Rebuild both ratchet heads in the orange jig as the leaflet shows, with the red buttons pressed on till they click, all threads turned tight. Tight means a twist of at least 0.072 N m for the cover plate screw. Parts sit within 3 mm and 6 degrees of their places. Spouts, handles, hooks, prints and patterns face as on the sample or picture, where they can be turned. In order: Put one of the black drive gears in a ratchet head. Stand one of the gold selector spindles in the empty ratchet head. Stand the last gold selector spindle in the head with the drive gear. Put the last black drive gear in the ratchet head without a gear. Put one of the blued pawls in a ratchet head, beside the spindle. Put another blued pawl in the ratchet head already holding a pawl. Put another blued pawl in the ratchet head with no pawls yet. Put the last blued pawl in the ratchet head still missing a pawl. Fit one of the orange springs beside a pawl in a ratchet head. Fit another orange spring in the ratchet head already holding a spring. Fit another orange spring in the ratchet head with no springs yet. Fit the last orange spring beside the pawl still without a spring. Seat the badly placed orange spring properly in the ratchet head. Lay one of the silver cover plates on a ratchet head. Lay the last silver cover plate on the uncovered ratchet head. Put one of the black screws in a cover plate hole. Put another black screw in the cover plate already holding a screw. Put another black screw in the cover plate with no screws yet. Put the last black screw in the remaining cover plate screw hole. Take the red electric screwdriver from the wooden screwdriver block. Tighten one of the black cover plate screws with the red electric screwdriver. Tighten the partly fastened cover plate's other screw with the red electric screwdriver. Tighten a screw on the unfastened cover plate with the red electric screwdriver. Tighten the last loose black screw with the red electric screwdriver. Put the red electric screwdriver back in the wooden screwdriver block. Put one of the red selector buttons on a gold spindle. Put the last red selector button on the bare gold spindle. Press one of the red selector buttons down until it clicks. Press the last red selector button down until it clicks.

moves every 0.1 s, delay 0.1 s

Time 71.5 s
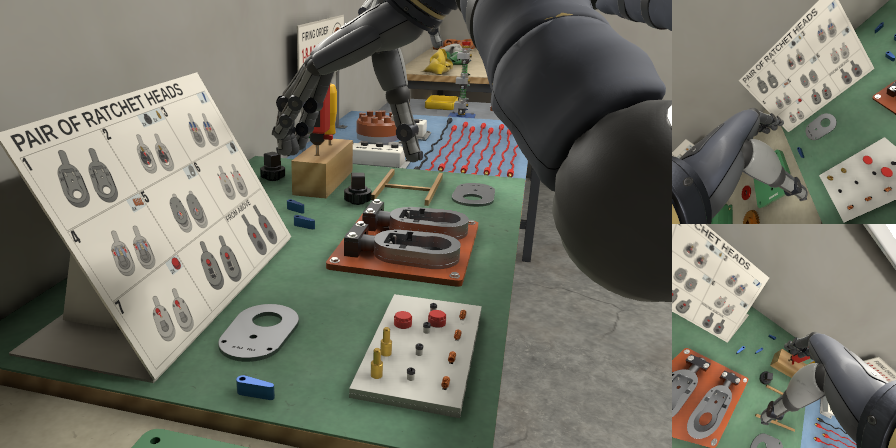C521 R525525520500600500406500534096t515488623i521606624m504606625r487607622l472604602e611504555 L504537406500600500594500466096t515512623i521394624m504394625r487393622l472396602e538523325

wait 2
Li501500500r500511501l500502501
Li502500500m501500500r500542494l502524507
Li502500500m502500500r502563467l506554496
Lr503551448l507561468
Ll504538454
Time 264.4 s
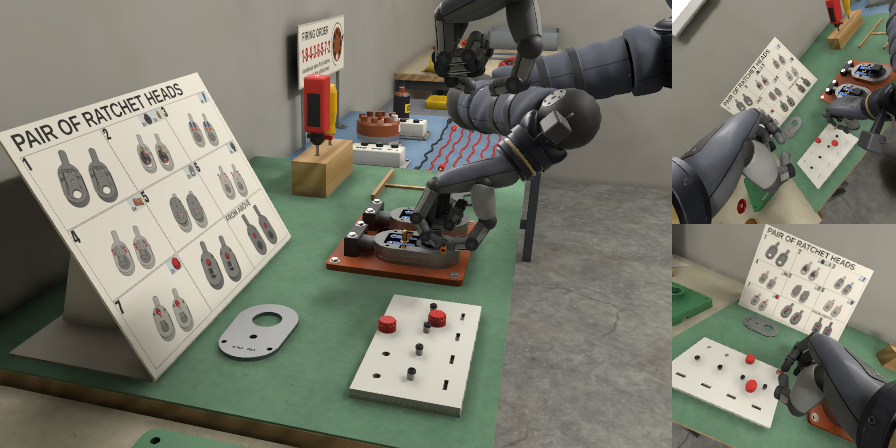C521 R532580444476593472406484529000t518536606i519554608m506544567r490542560l479540554e559551533 L534527408500600500580500440005t518467606i518438608m507456574r490460566l478461559e584529340

R502500552499500497500m500500501e520494555
R502500552499500497500r500499501l500500501e525493557
R502500552499500497500
R502500552499500497500
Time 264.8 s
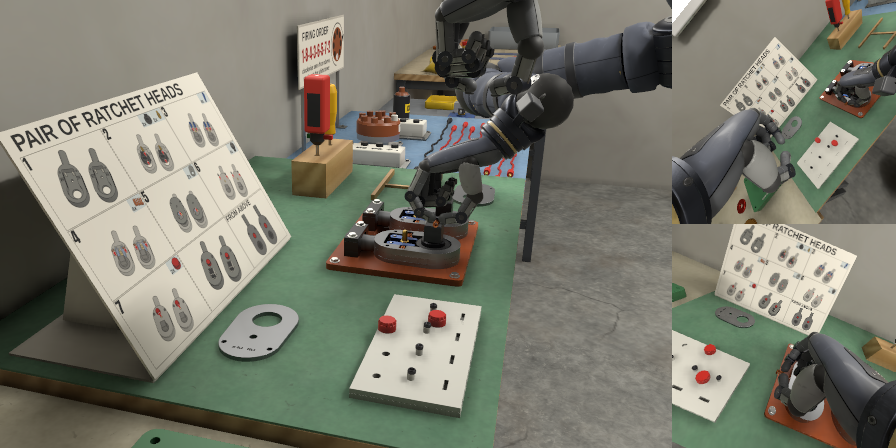C521 R534581470480594471405489529000t518536606i519554608m506544568r490541560l478540554e570548557 L534527408500600500580500440005t518467606i518438608m507456574r490460566l478461559e585529340

R502500552499500498500
R502500552499500497500
R502500552499500497500
R502500551499500497500
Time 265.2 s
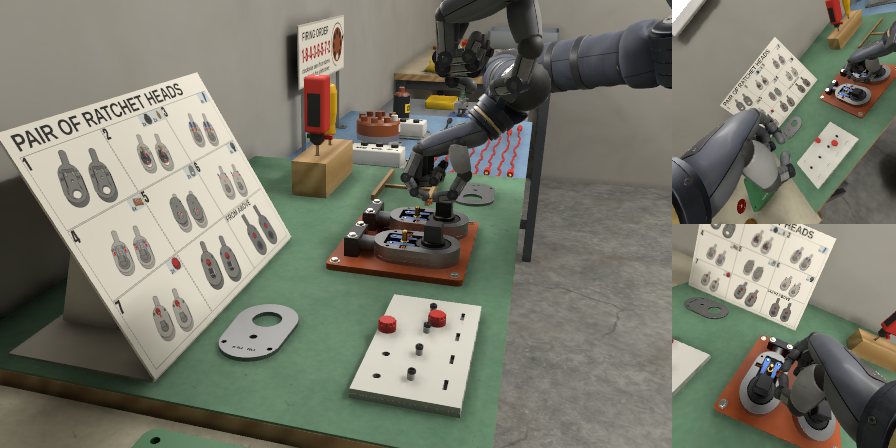C521 R534580489483594469405493529000t518536606i519554608m506544568r490541560l478540555e589543577 L534527408500600500580500440005t518467606i518438608m507456574r490460566l478461559e585529340

R502501550
R501506543499500498500
R501513533
R500521519
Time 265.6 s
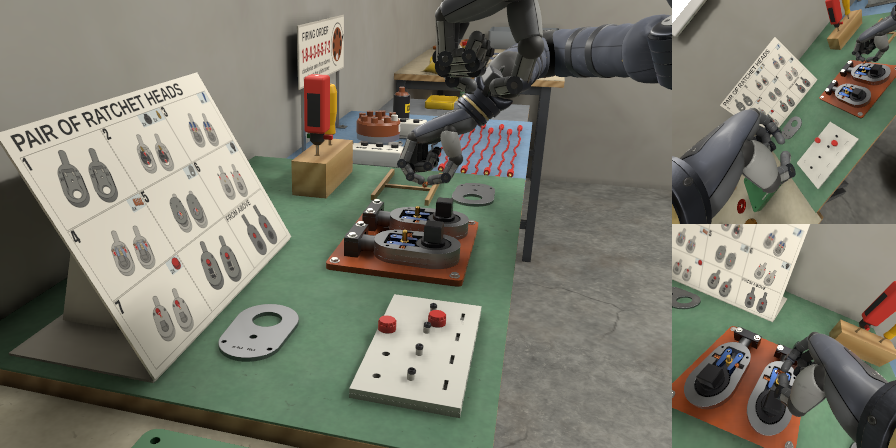C521 R535582509486594468404496529000t517536606i519554608m506544568r490541560l478540555e608537588 L534527408500600500580500440005t518467606i518438608m507456574r490460566l478461559e585529340

R500526508
R500522502
R500515500
hold
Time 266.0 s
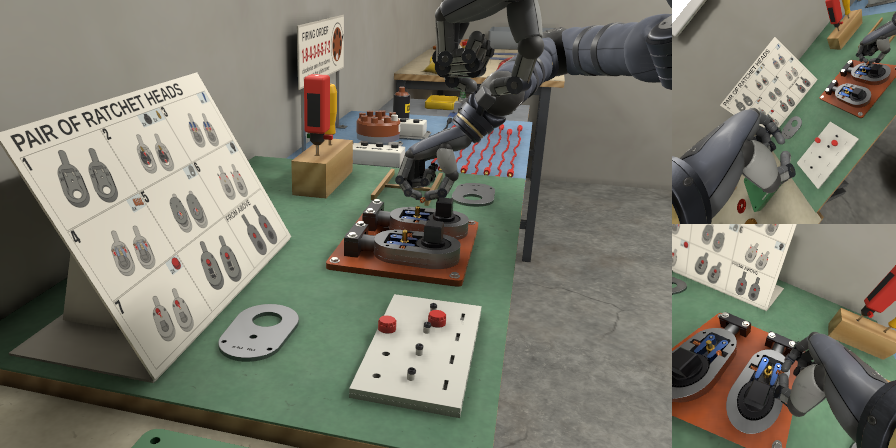C521 R535592513487594468404496529000t517536606i519554608m506544568r490541560l478540555e610539589 L534527408500600500580500440005t518467606i518438608m507456574r490460566l478461559e585529340

hold
R500500500
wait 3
R500501501
R500504501
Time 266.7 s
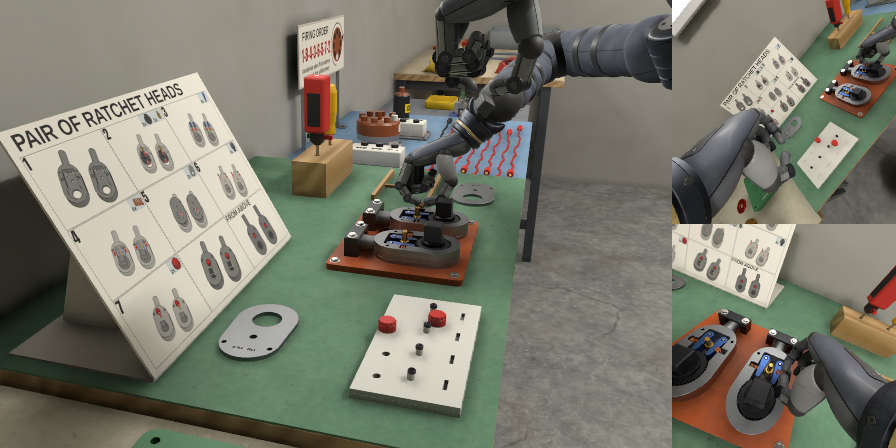C521 R535593513487594468404496529000t517536606i519554608m506544568r490541560l478540555e609539588 L534527408500600500580500440005t518467606i518438608m507456574r490460566l478461559e584529340

R500505501
R500504500
R500502500
R501501501
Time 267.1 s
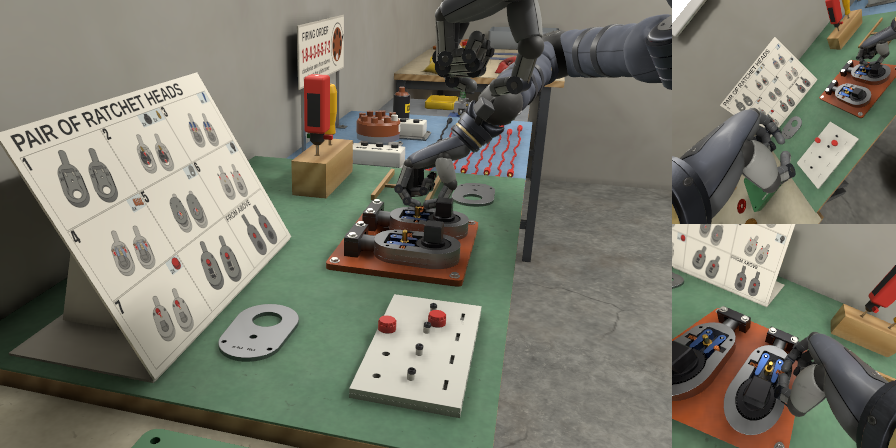C521 R535595513487594468404496529000t517536606i519554608m506544568r490541560l478540555e610539588 L534527408500600500580500440005t518467606i518438608m507456574r490460566l478461559e584529340

R501501501
hold
hold
Rt500502499i501498499
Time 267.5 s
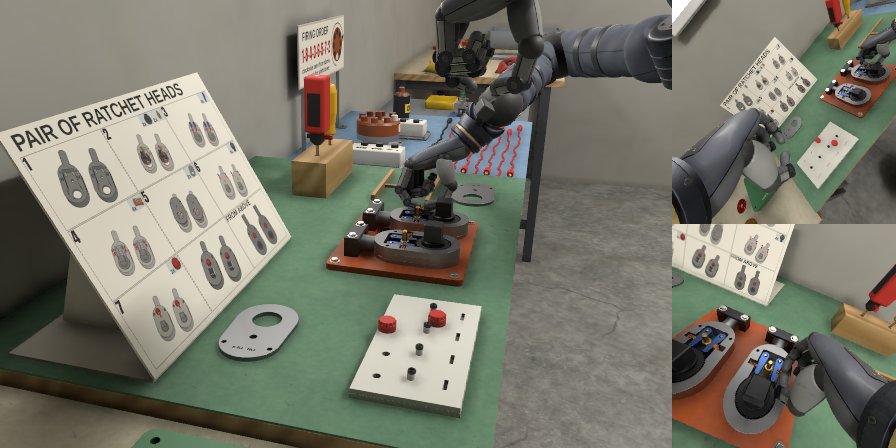C521 R535595513486594468404496529000t518536606i519554608m506544568r490541560l478540555e610539589 L534527408500600500580500440005t518467606i518438608m507456574r490460566l478461559e584529340

Rt500501500i500499500
Rt500499500i500501500
Rt500497500i499502500
Rt500496500i499504500
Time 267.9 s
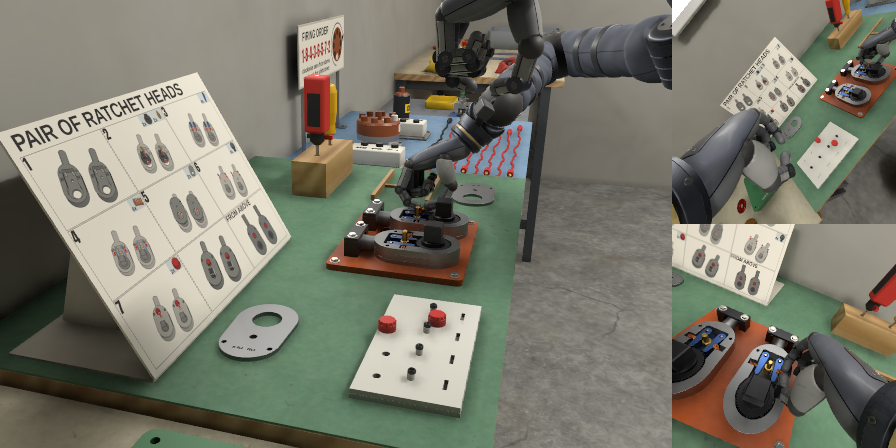C521 R535595513487594468404496529000t518536606i519555609m506544568r490541560l478540555e610539589 L534527408500600500580500440005t518467606i518438608m507456574r490460566l478461559e585529340

Rt500495502i499505500
Rt500496501
Rt500496501
Rt500497500
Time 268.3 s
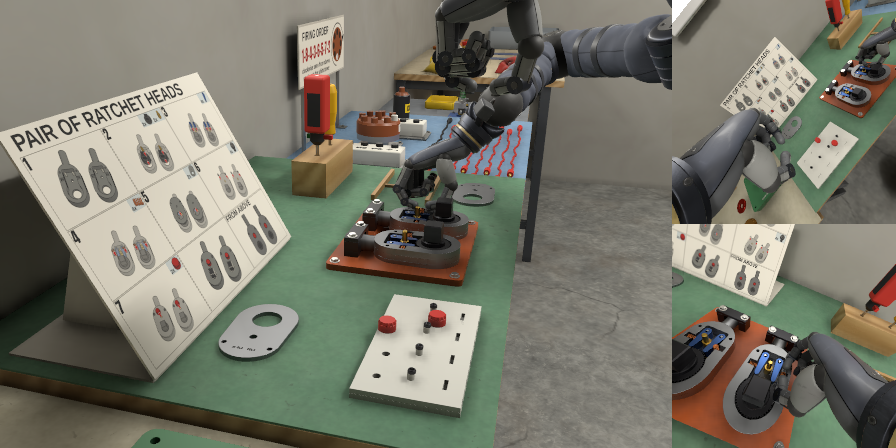C521 R535595513487594468404496529005t518532607i518560609m506544568r490541560l478540555e610539589 L534527408500600500580500440005t518467606i518438608m507456574r490460566l478461559e585529340

Rt500497500
R500500501
R500498500
R500495500
R500493500500500500500t500502500i500501499m500500502r500500501l500500501
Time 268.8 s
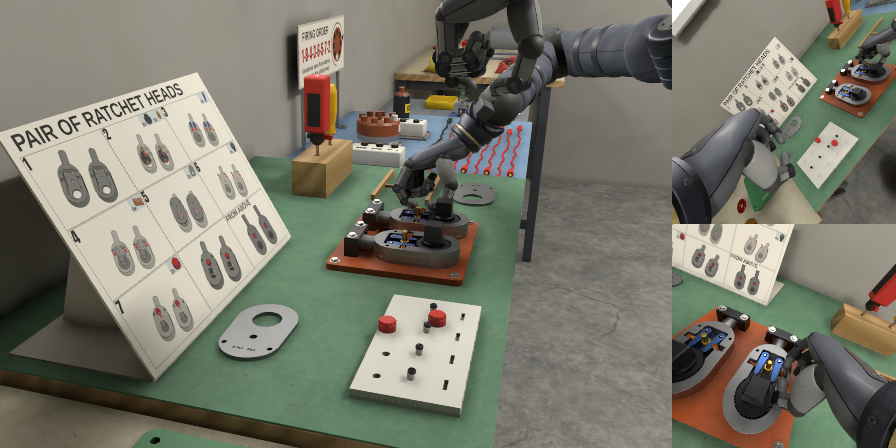C521 R535594513487594468404496529008t518529606i518560609m506544568r490541560l478540555e610539589 L534527408500600500580500440005t518467606i518438608m507456574r490460566l478461559e585529340

R500493500500500499500t500504500r500499503l501499502
R503496499499499496500m500501503l501499503
R506498499498497493500m500500502r500499503l501499503
R508500499498497492500m500500502l500500502
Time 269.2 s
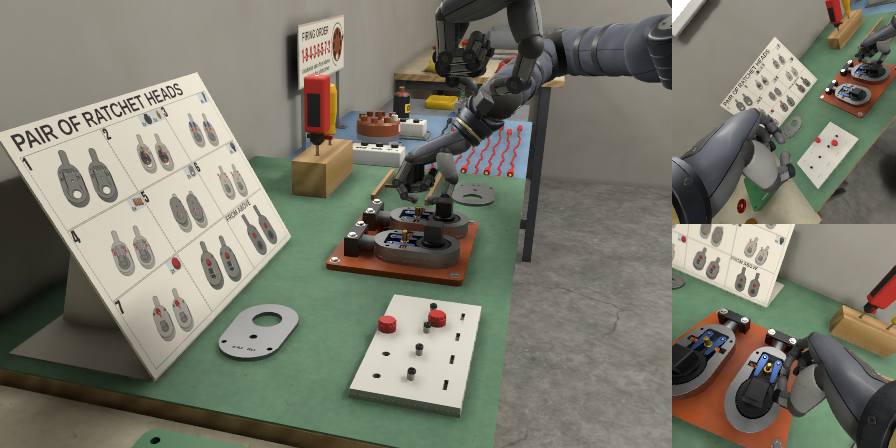C521 R537592513493594467404502527005t518532606i518561608m507544571r490540563l479539558e610538589 L534527408500600500580500440005t518467606i518438608m507456574r490460566l478461559e585529340

R507500499498497493500m500500502r500500502l500500502
R504503499498498495500m500500502r500500502
R502505500m500500502
R501507500
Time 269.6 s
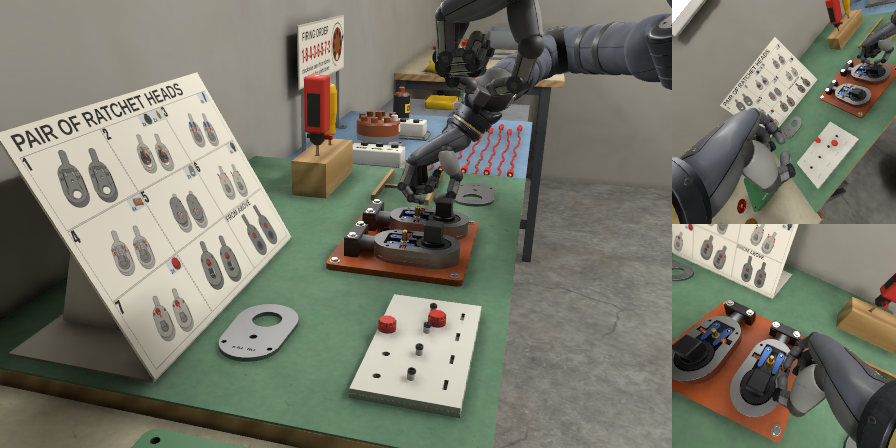C521 R539593513500593464404510524005t518533606i518561608m507544573r490540566l479539559e611537589 L534527408500600500580500440005t518467606i518438608m507456574r490460566l478461559e584529340

R500506500m500500501
R500501500
R501497499i500501501
R500493499
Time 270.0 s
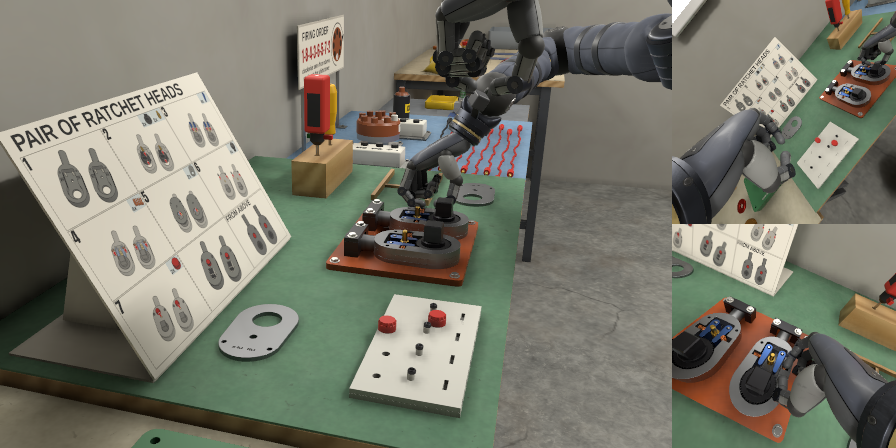C521 R539594513500593464403510524004t518533606i518561607m507544574r490540566l479539560e611537589 L534527408500600500580500440005t518467606i518438608m507456574r490460566l478461559e584529340

R500492500
R500495500
R500498500
hold
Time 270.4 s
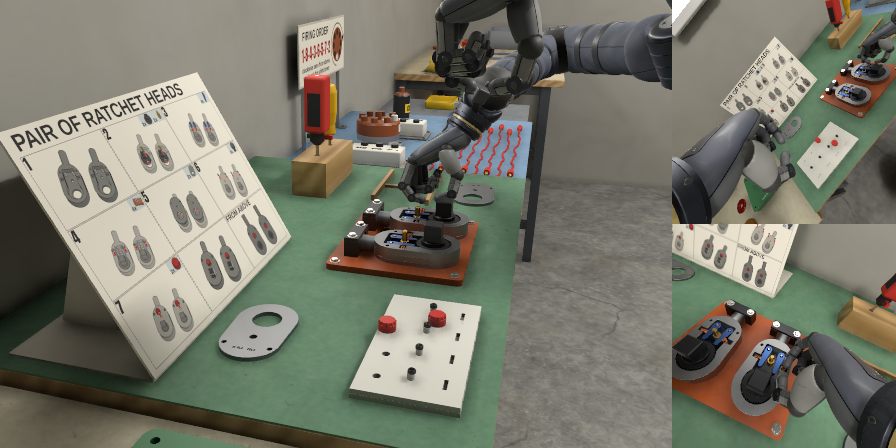C521 R539592512501593464403510524005t518533606i518561608m507544574r490540566l479539560e611537589 L534527408500600500580500440005t518467606i518438608m507456574r490460566l478461559e585529340

hold
R500500500501500500500t500498500i500501500
R499499500503500500500
R498499500507501500500e488500496
R497499500511501500500
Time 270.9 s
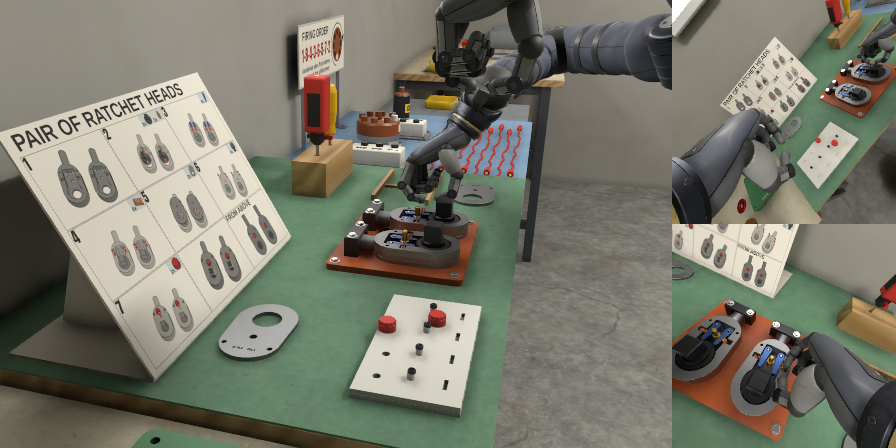C521 R539592513500595467404509525007t518531606i518562608m507544574r490540566l479539560e608537588 L534527408500600500580500440005t518467606i518438608m507456574r490460566l478461559e584529340

R496500500515501500500
R495500500517501500500
R495499500516502500500
R496500500513502500500
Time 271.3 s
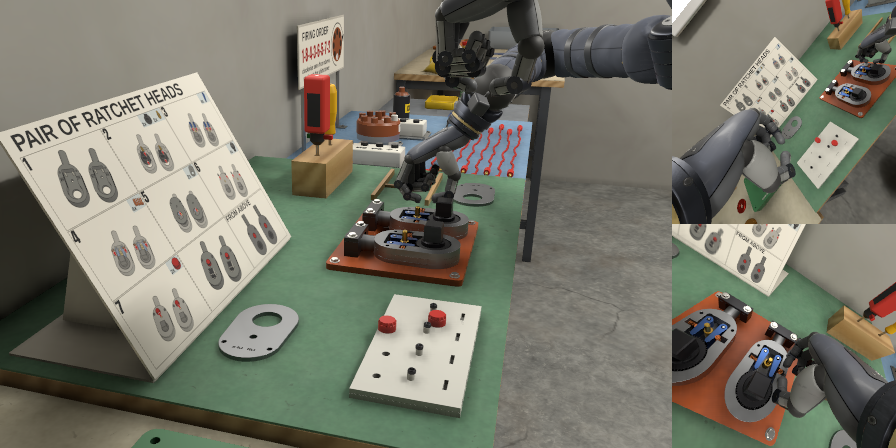C521 R537592514500599489404503528007t518531606i518562608m507544574r490540566l479539560e598540583 L534527408500600500580500440005t518467606i518438608m507456574r490460566l478461559e584529340

R498500500509501500500
R499500500505500500500
hold
hold
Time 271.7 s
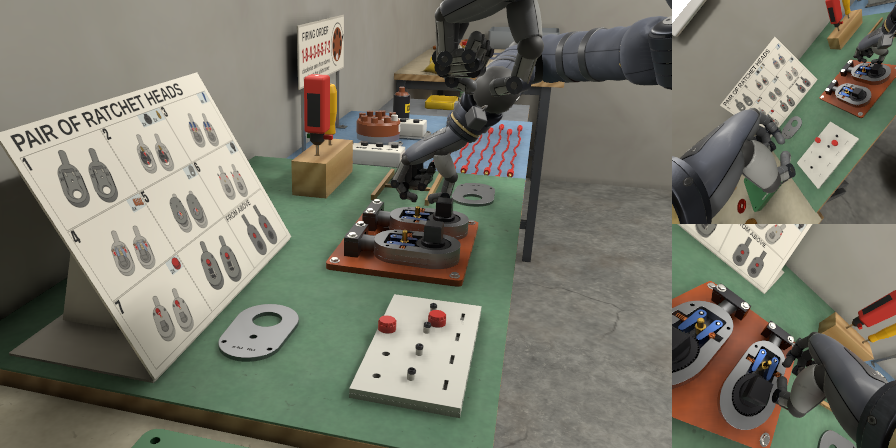C521 R536592514500600500404500529007t518531606i518562608m507544574r490540566l479539560e594541581 L534527408500600500580500440005t518467606i518438608m507456574r490460566l478461559e584529340

R500501500
R500503500
R500506500
R500508500
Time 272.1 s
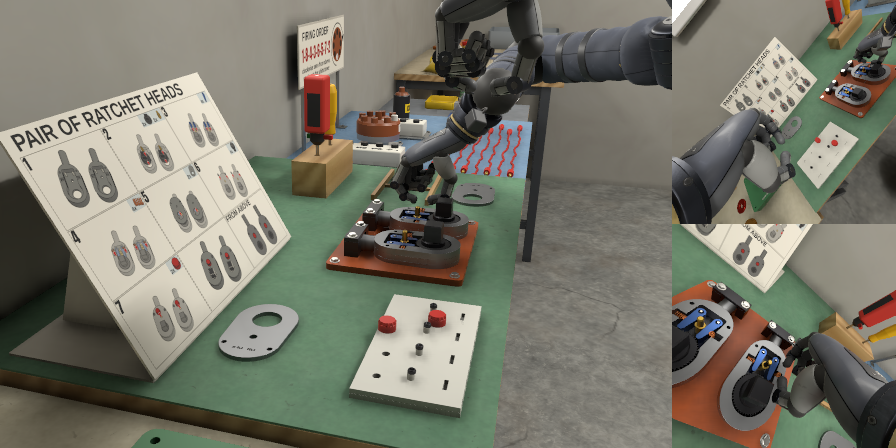C521 R536593514500600500404500529007t518531606i518562608m507544574r490540566l479539560e594542581 L534527408500600500580500440005t518467606i518438608m507456574r490460566l478461559e584529340

R500507500
R500505500
hold
hold
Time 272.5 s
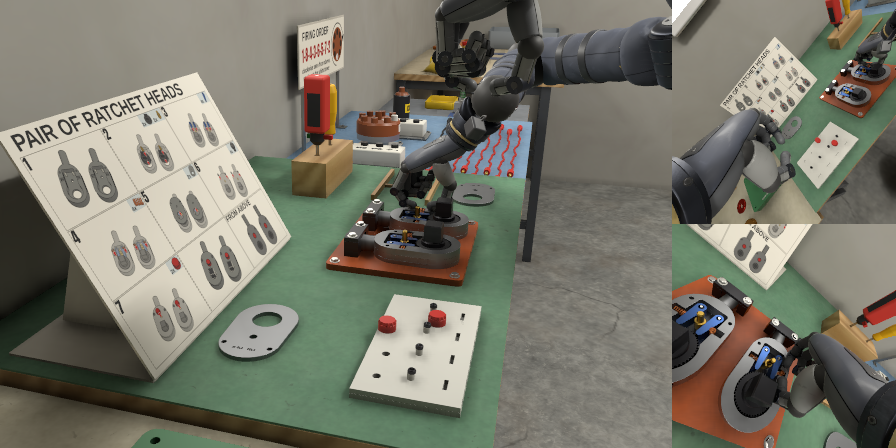C521 R536595514500600500404500529007t518531606i518562607m507544574r490540566l479539560e594542581 L534527408500600500580500440005t518467606i518438608m507456574r490460566l478461559e584529340

Rt500504500i500496500
Rt500505500
Ri500496500
Ri501496501
Ri501496501
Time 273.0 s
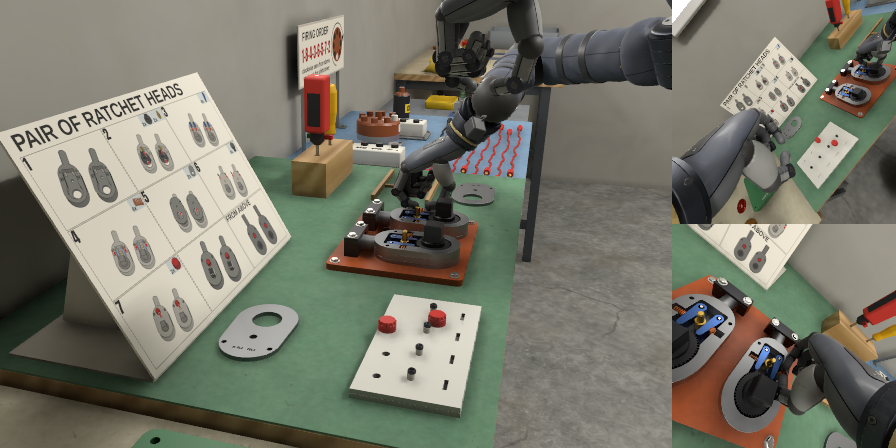C521 R536595514500600500404500529000t518536606i519558607m507544574r490540566l479539560e594542581 L534527408500600500580500440005t518467606i518438608m507456574r490460566l478461559e584529340

Rt500501500i501496501
Rt500502500i500495500
R500501500t499500500i500498500
Rt500501499i500498499r500500499
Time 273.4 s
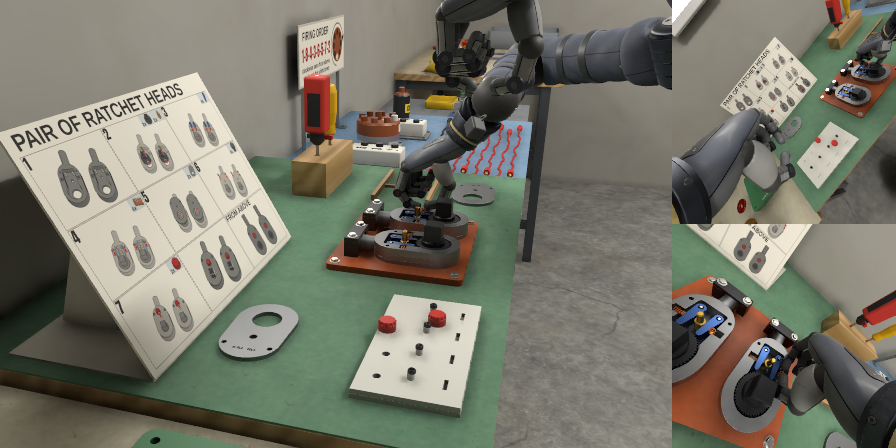C521 R536595514500600500404500529000t518536607i519554608m507544574r490540566l479539560e594542581 L534527408500600500580500440005t518467606i518438608m507456574r490460566l478461559e584529340

Rt501503497i501497497m500500497r500500497l500500497
Rl501500497
Rt500504498i500496498m500500497r500500497
Rm500500497r500500497l501501497
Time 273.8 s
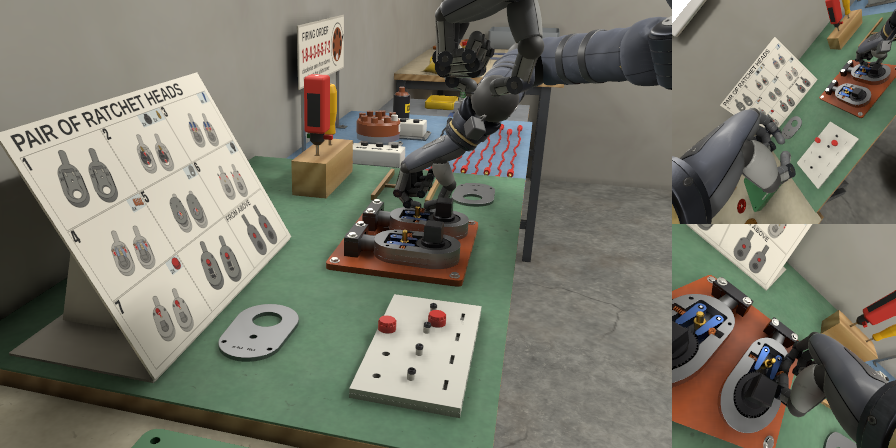C521 R536595514500600500404500529000t518536606i519554607m507544571r490540563l479539557e594542581 L534527408500600500580500440005t518467606i518438608m507456574r490460566l478461559e584529340

Rt500504499m500500497r500500497
Rm500500497r500500497l500500498
R500500500m500500497r500501498l500500498
R500499500
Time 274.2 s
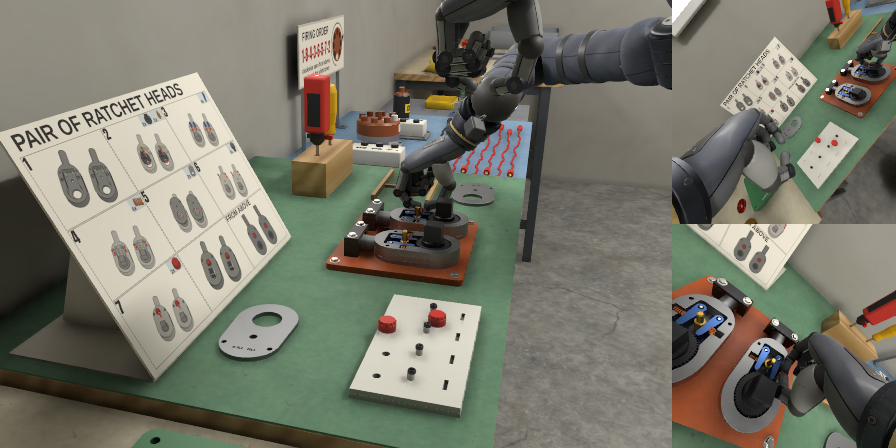C521 R536595514500600500404500529000t517536606i519554608m507544568r491540560l479540554e594542581 L534527408500600500580500440005t518467606i518438608m507456574r490460566l478461559e584529340

R500497500m500500497r499501499l500501499
R500495500
R500492500m500501499r499501499l500501499
R500491500t500503499i500498499m500500501l500501500
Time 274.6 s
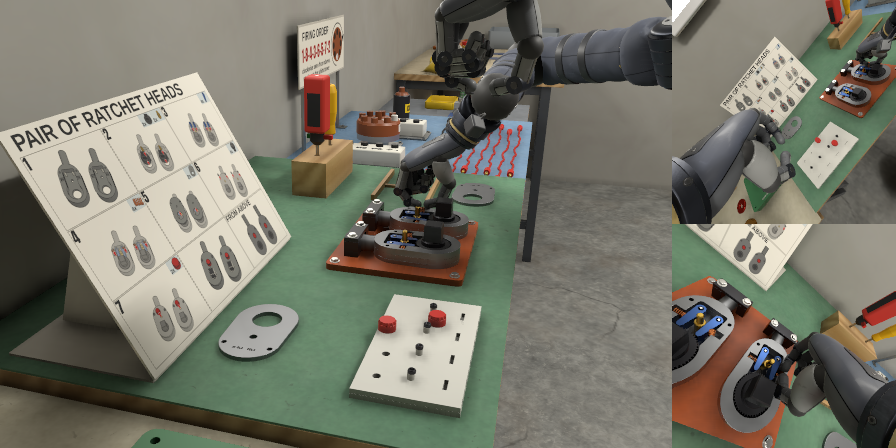C521 R536594514500600500404500529000t517536606i519554608m507544564r490541559l479541553e594542581 L534527408500600500580500440005t518467606i518438608m507456574r490460566l478461559e584529340

R500492500m500500502r500501501l500500501
R500494500m500500503
R500496500
hold
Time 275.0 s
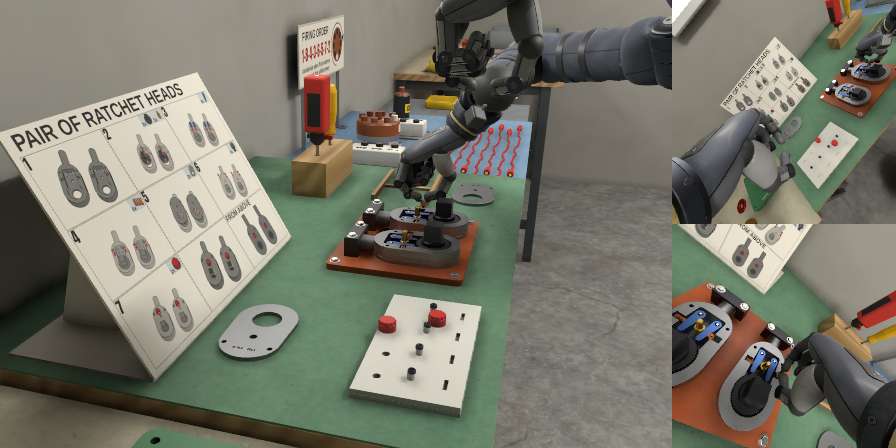C521 R536590514500600500404500529000t517537607i519554608m507544567r490542559l478541554e594541581 L534527408500600500580500440005t518467606i518438608m507456574r490460566l478461559e584529340

R500499500
hold
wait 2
R498498500499500500500
R494495501498500501500
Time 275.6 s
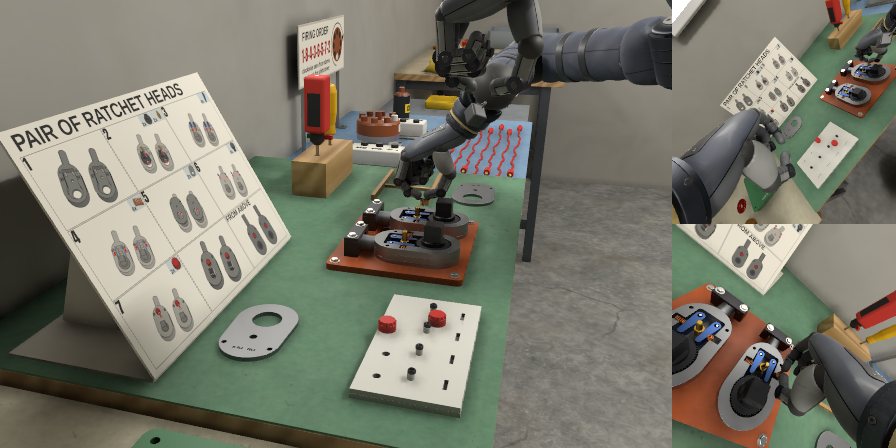C521 R536590514500600500404500529000t517537607i519554608m507544567r490542560l478541554e594541581 L534527408500600500580500440005t518467606i518438608m507456574r490460566l478461559e584529340

R486490504494500502500
R478485506490500503500
R471480508488500504500
R468480508487500504500
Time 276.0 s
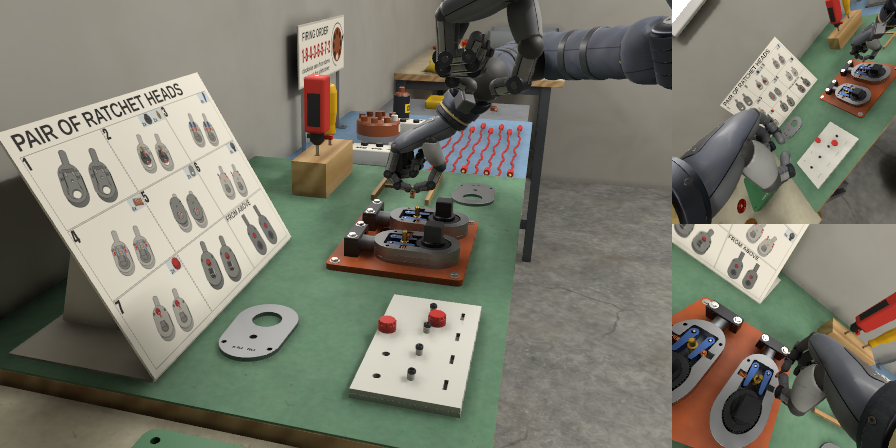C521 R528585516497599489404500529000t517537607i519554608m507544567r490542560l478541554e597539583 L534527408500600500580500440005t518467606i518438608m507456574r490460566l478461559e584529340

R467484508486500504500
R467490508486500505500
R467497508486500505500e503498502
R468504509486500505500t501503498i501497498
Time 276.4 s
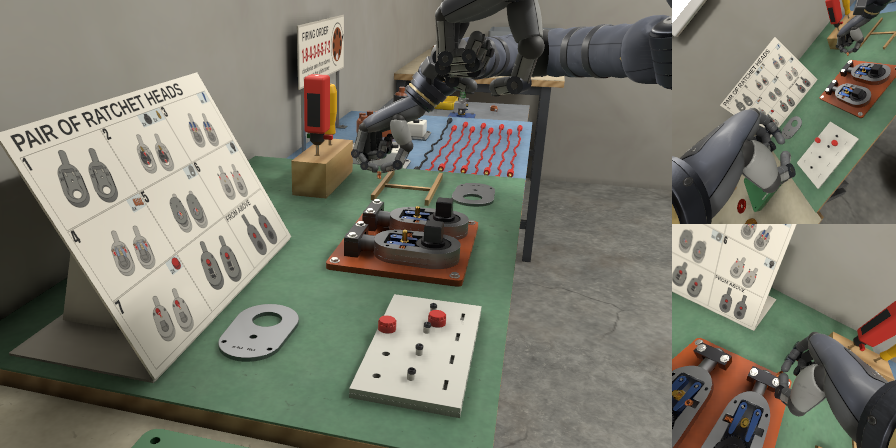C521 R514579518491595470404500529000t517537607i519554608m507544568r490542560l478541554e599538584 L534527408500600500580500440005t518467606i518438608m507456574r490460566l478461559e584529340

R468514509486501505500t501504498i501496498m500500499
R468526508486501504500r500500499
R468534507486500504500m500500498l501500499
R469537507487500504500r500500498
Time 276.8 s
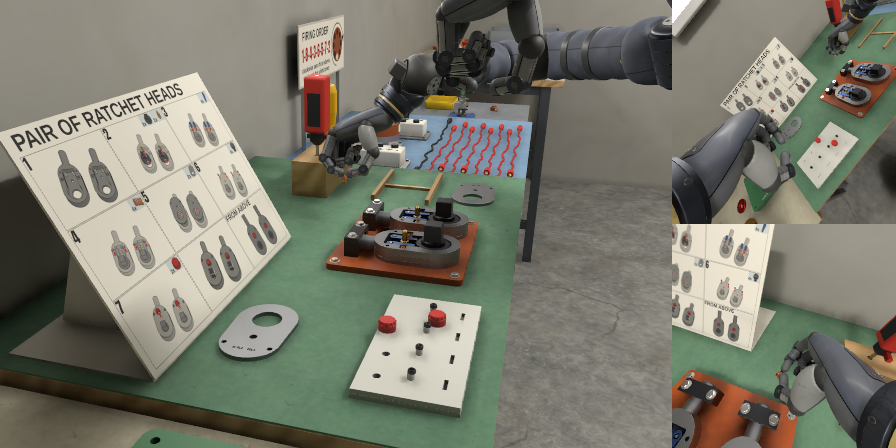C521 R499586521485586451404501529000t518537607i519554608m507544567r490542559l478541554e597542582 L534527408500600500580500440005t518467606i518438608m507456574r490460566l478461559e584529340

R475532506490500504500m500500498
R483524504493501503500r500501499
R491515501496501502500
R497509500498500501500
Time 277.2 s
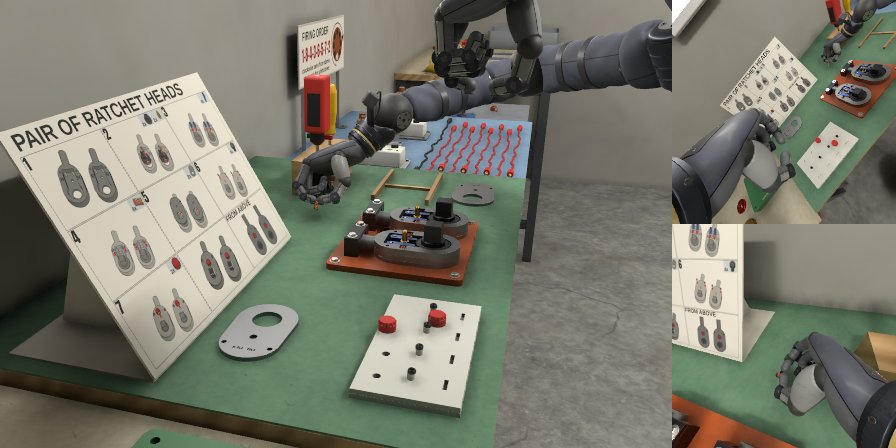C521 R490598523481577439405500530000t518537607i519554608m507544565r490542558l479541553e594548579 L534527408500600500580500440005t518467606i518438608m507456574r490460566l478461559e584529340

R500507500t500503499i500497499m500500501r500500501
R501507500m500500502r500499501l500500501
R500505500m500500503r500499502
R500502500t500502499m500500501r500500501
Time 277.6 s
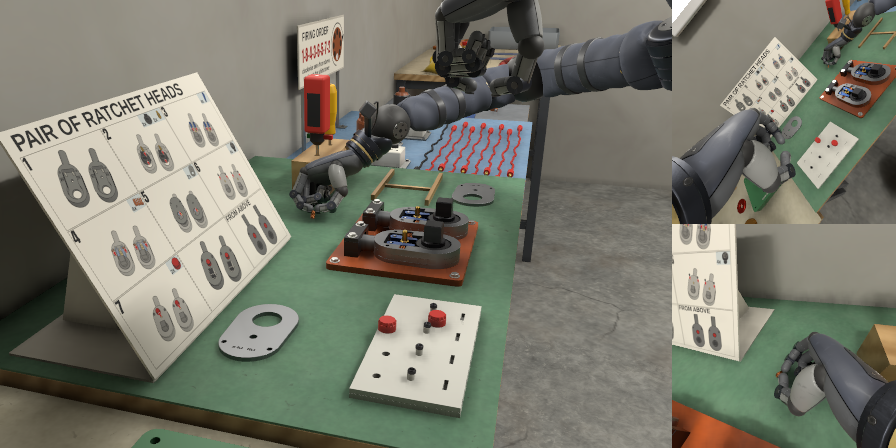C521 R489601523481577439404500529000t518537607i519554609m507544566r490542559l478541553e593549579 L534527408500600500580500440005t518467606i518438608m507456574r490460566l478461559e584529340

Rt500501499i500499499m500500499r500501500
Rt500499500i500501500r500501499l500500499
R500500500t500498500i500503500
Rt500496500i499504500
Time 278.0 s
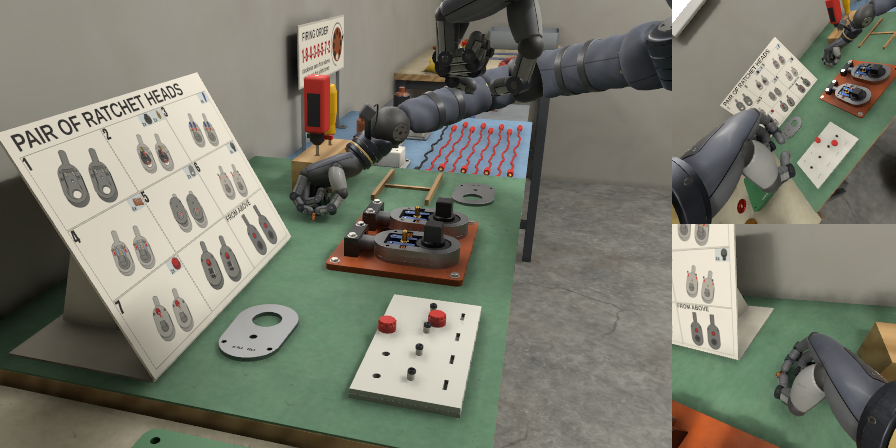C521 R489601523481577439404500529000t518536607i519554608m507544566r490542559l478541553e593549579 L534527408500600500580500440005t518467606i518438608m507456574r490460566l478461559e584529340

Rt500494501i499508500m500499503r500499503l501499502
Rt500496500m499500506r500498504l501499504
Ri500504499m499500506r500500503l500500503
Rt500500499m500500505r500500502l500500503
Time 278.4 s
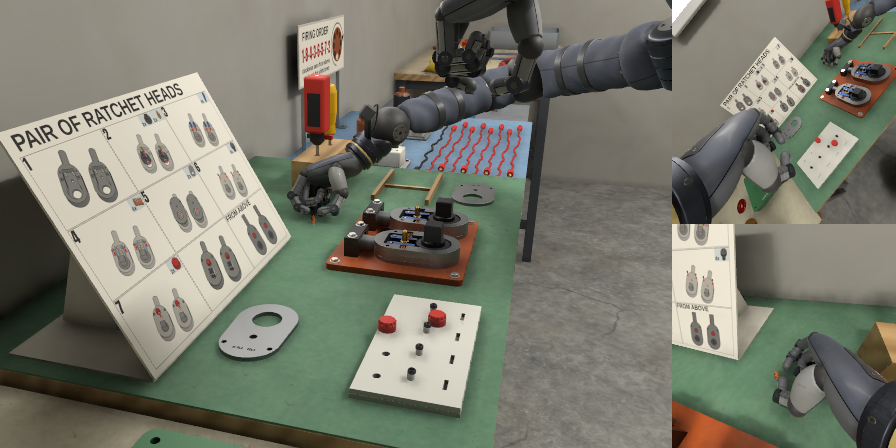C521 R489601523481577439404500529007t517531607i518562608m506544570r490541562l479540556e593549579 L534527408500600500580500440005t518467606i518438608m507456574r490460566l478461559e584529340

Rm500500502r500500502
Rm500500502
R500498500r500500502l500500502
R500495500r500500502
R501491500m500500501
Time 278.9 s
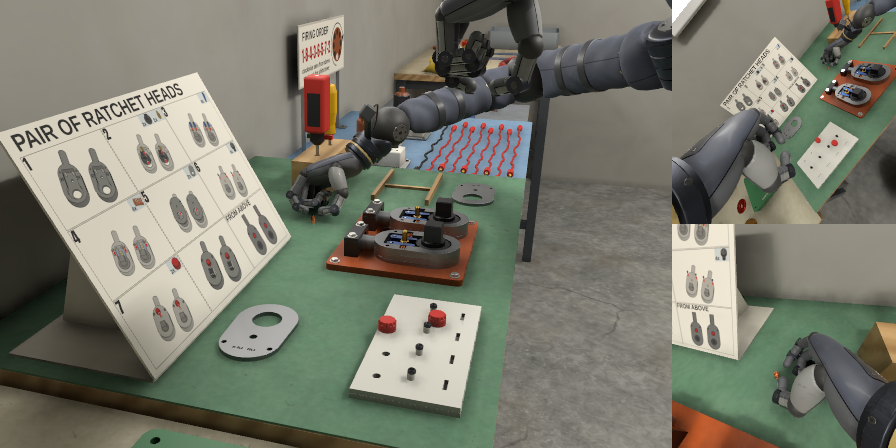C521 R489601523481577439404500529007t517531606i518563608m506544573r490541565l478540559e593549579 L534527408500600500580500440005t518467606i518438608m507456574r490460566l478461559e584529340

R501488500r500499501l501499501
R500490500
R500494500
hold
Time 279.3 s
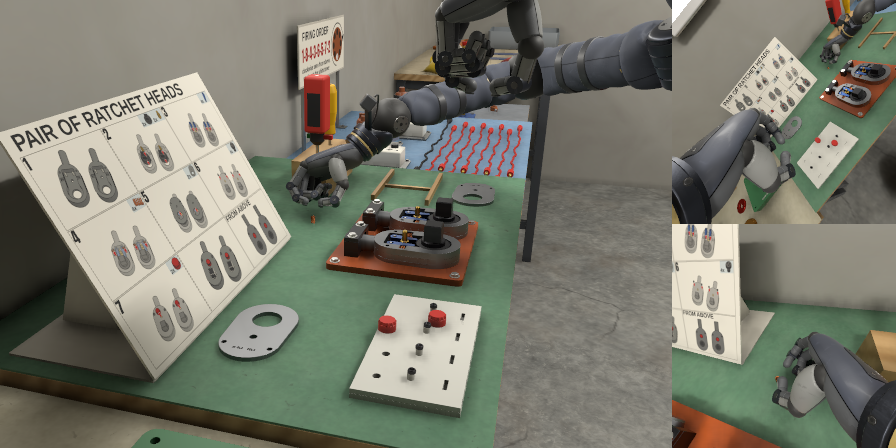C521 R489596523481577439404500529007t517531606i518563608m506543574r490540566l479539560e594548579 L534527408500600500580500440005t518467606i518438608m507456574r490460566l478461559e584529340

R500499500
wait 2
R501501500t500505500i500495500
R501504499
R502508499i500495500
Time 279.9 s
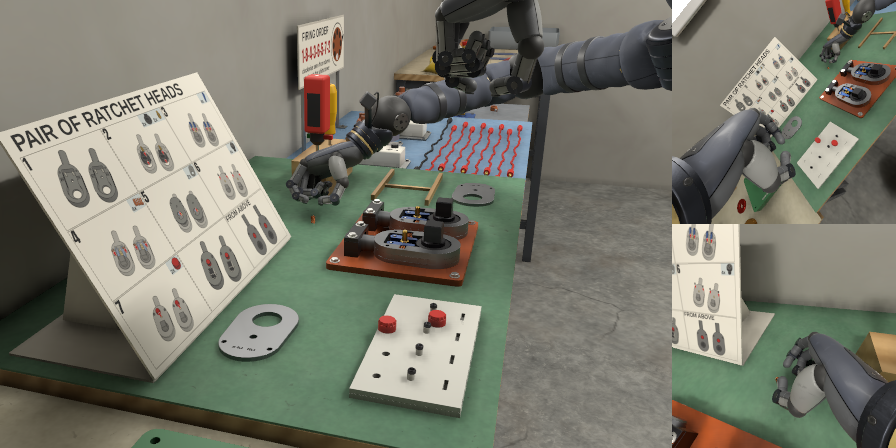C521 R489596523481577439404500529004t517533606i518560608m506543574r490540566l479539560e594548579 L534527408500600500580500440005t518467606i518438608m507456574r490460566l478461559e584529340

R502512499i501495500
R501512500t500501500i501495500
R500509500t500501500i501495500
R500505499t500502500i500496500
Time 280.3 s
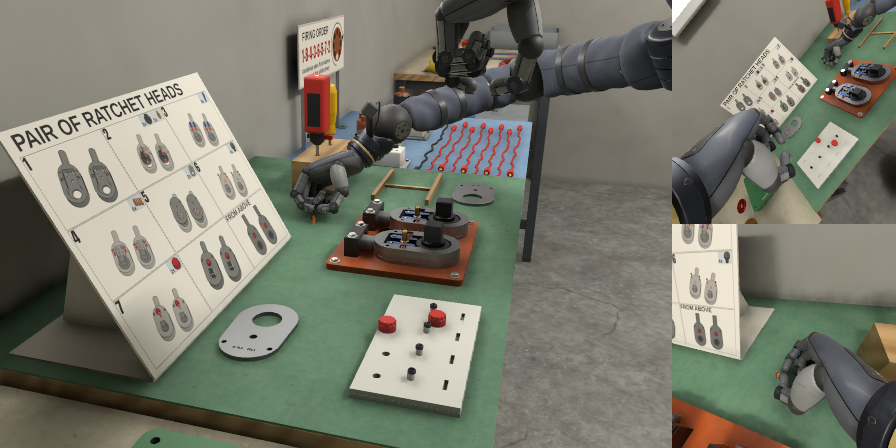C521 R490601523481576438404500529000t517537606i519554608m506543574r490540566l479539560e594549579 L534527408500600500580500440005t518467606i518438608m507456574r490460566l478461559e584529340

R500502497t500503500
R499500495t500504500
R498500493t500504500
R498500494t500502500
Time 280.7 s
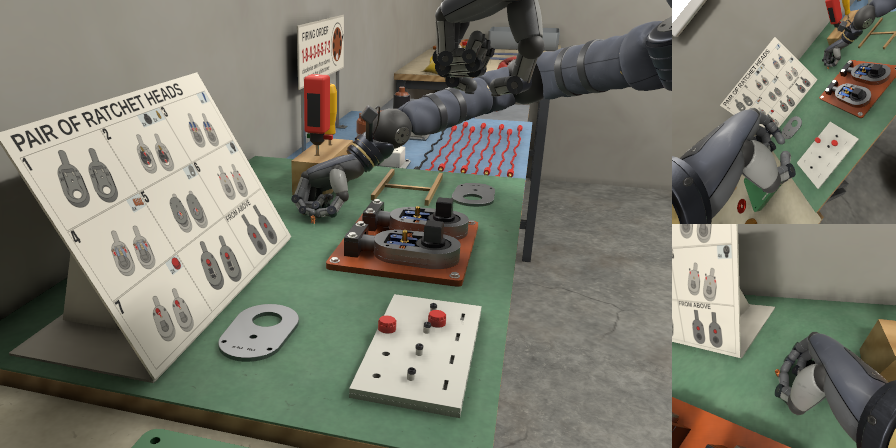C521 R489602521481577439404500529000t517540607i519552608m506543574r490540566l479539560e593550578 L534527408500600500580500440005t518467606i518438608m507456574r490460566l478461559e584529340

R499499496t500500499i500498499
R500496499t500498499i500500499
R500492501t500495499i499505499
R500489502t500494500i499509500e500492502
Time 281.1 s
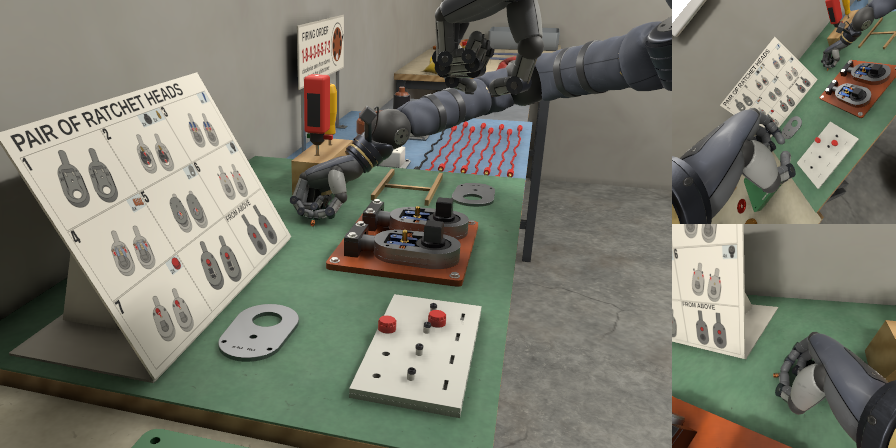C521 R489601520481577439404500529000t517539606i519552608m506543574r490540566l479539560e593550578 L534527408500600500580500440005t518467606i518438608m507456574r490460566l478461559e584529340

R501489501i499508500
R501493501
hold
hold
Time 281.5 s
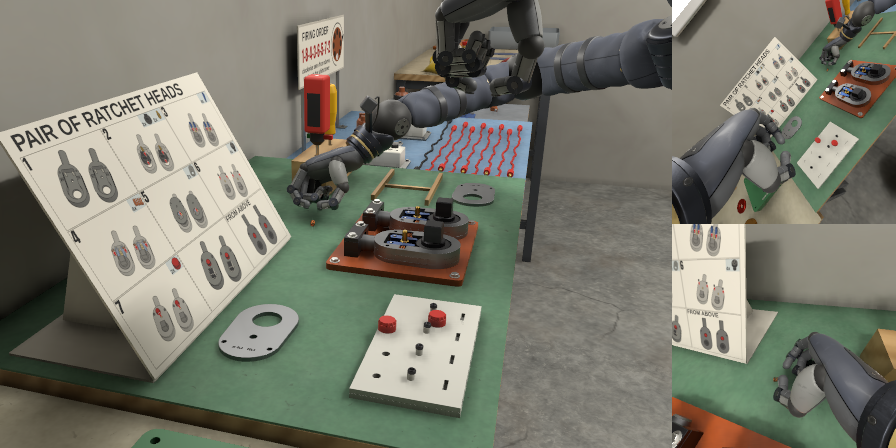C521 R489597520481577439404500529004t517533606i518561608m506544574r490540566l479539560e593548579 L534527408500600500580500440005t518467606i518438608m507456574r490460566l478461559e585529340

hold
R500500499502500500500
R500499499504501501500
R500498497508501502500
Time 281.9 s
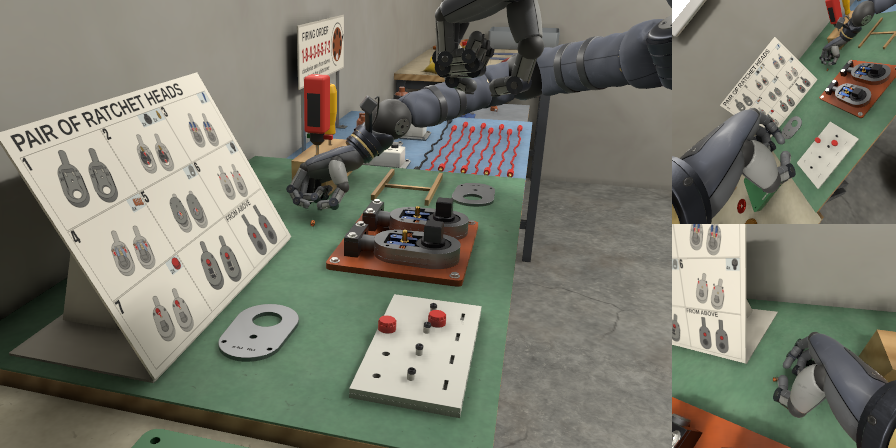C521 R489597520480578441405498530004t517533606i518561608m506544574r490540566l479539560e593548579 L534527408500600500580500440005t518467606i518438608m507456574r490460566l478461559e585529340

R501498496513502503500
R500497495516503504500
R500496496517503504500
R500496496517503504500
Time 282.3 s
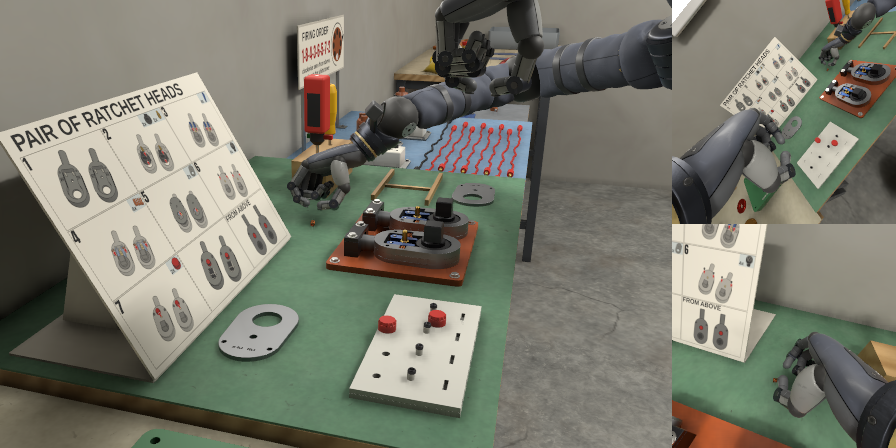C521 R489596519474588460406487532004t517533606i518561608m506544574r490540566l479539560e591549577 L534527408500600500580500440005t518467606i518438608m507456574r490460566l478461559e585529340

R500497496515503504500
R500498497511502503500
R500499499506501501500
hold
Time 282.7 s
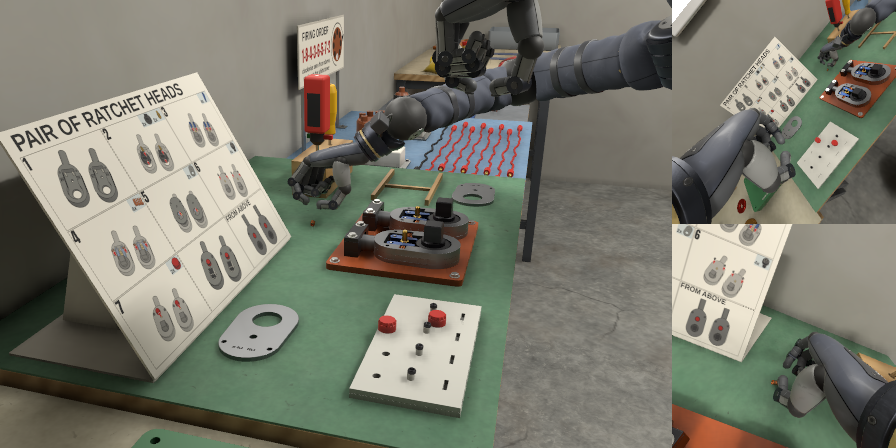C521 R489595519469592476408478532004t517533606i518561608m506544574r490540566l479539560e589550575 L534527408500600500580500440005t518467606i518438608m507456574r490460566l478461559e585529340

hold
R500501500500499500500
R500501500500497500500
R500503500500492500500
R500504501500488500500
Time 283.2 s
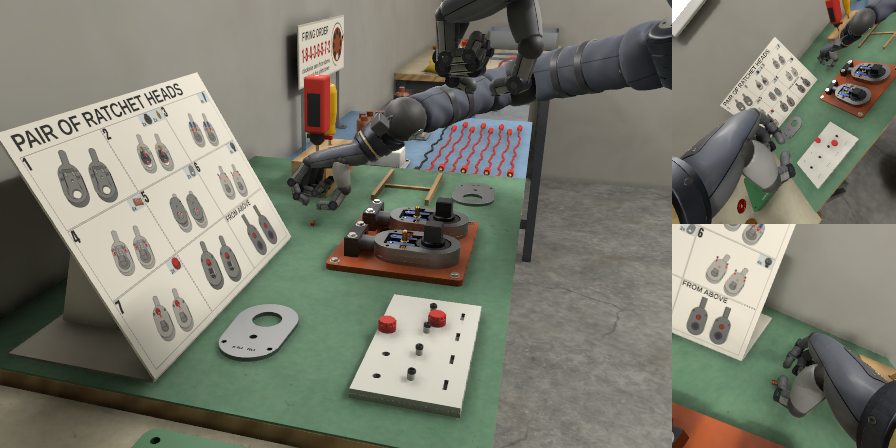C521 R489596519470592475407478528004t517533606i518561608m506544574r490540566l479539560e589550575 L534527408500600500580500440005t518467606i518438608m507456574r490460566l478461559e585529340

R500505501500486500500
R499505501500486500500
R499503500500490500500
R499501500500495501500e500494502
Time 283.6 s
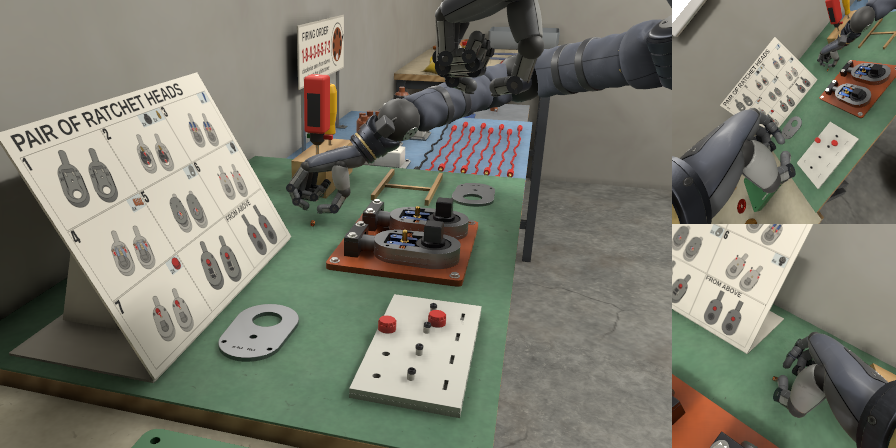C521 R489598519476592470403478508004t517533606i518561608m506544574r490540566l479539560e590548577 L534527408500600500580500440005t518467606i518438608m507456574r490460566l478461559e585529340

hold
hold
hold
R500502499500498499500
